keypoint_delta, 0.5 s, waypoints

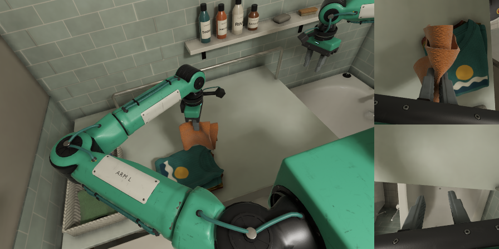R 426 534 732, 0 100 1, -52 -1 85, 39. L -41 600 528, 0 100 -5, -17 -5 -98, 9. Base. Camera 820, -10 74 67, 99 13 0

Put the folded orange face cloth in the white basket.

R499500500501500499501500499 L338498402512495480497500471 B500500500
